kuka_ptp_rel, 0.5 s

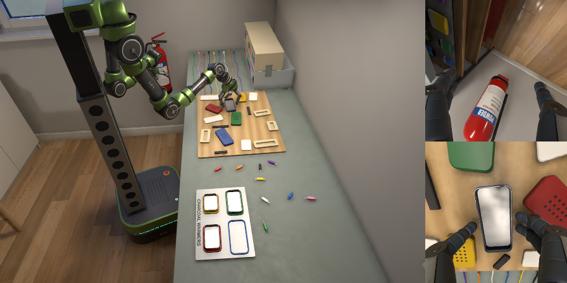R joints -19 14 95 -23 -75 -145, 589 -87 890, 1 0 -100, -96 29 -1, 64, tips 0 -41 145, 12 40 147, -12 40 146. L joints 33 -23 128 -28 -111 -35, 282 428 865, 33 34 -88, -94 6 -33, 126, tips 0 75 145, 12 -74 147, -12 -74 147. Torso joints 651. Base. Camera 21 -1331 1813, 25 70 -67, 92 -38 -6

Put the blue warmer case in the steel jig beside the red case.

R: GRIP(53.6)
R: SET_thumb({thumb_x 0.0, thumb_y 5.3, thumb_z 0.0})
R: SET_index({index_x 0.0, index_y -5.3, index_z 0.0})
R: SET_middle({middle_x 0.0, middle_y -5.0, middle_z 0.0})
